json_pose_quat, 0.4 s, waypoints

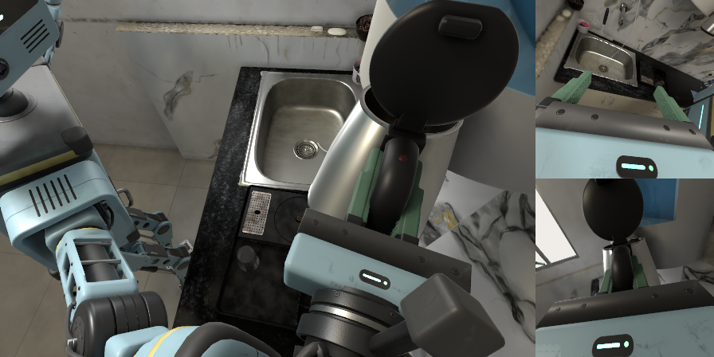R 376 -647 704, 86 50 -6, 50 -87 0, 21. L 437 345 514, 45 -77 -45, -75 -60 27, 110. Camera 218 -695 926, 27 43 -86, 79 -61 -6
{"right": {"position": [0.376, -0.647, 0.704], "rotation": [0.178, -0.702, -0.188, -0.663], "gripper": 0.021}, "left": {"position": [0.437, 0.345, 0.514], "rotation": [0.327, 0.795, -0.304, 0.411], "gripper": 0.110}}

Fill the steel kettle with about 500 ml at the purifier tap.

{"right": {"position": [0.375, -0.633, 0.706], "rotation": [0.178, -0.699, -0.189, -0.666], "gripper": 0.000}, "left": {"position": [0.437, 0.346, 0.514]}}
